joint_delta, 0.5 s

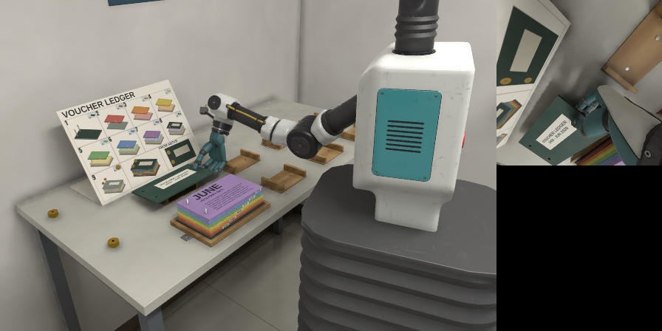R joints 44 16 62 40 -97 107, 613 -252 43, 30 86 -41, -14 -39 -91, 1, tips 16 38 124, 22 54 125, 5 53 124, -13 51 122, -27 58 109. Torso joints 333. Base. Camera -25 753 651, 37 -81 -45, -91 -40 -2

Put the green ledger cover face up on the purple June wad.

R479577503768545486499t504541476i497478489m500491495r501494497l500498500
